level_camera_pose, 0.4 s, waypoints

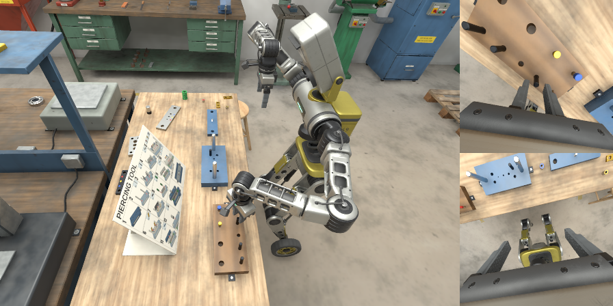R 169 587 892, 0 100 0, -7 0 100, 110. L 78 835 461, 0 100 0, -56 0 83, 29. Base. Camera 921, 4 73 69, 100 -5 0
R542647473500600500493500600110 L520709365500600500444500583029 B500500500

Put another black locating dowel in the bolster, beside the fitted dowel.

L520714365500600500444500583029
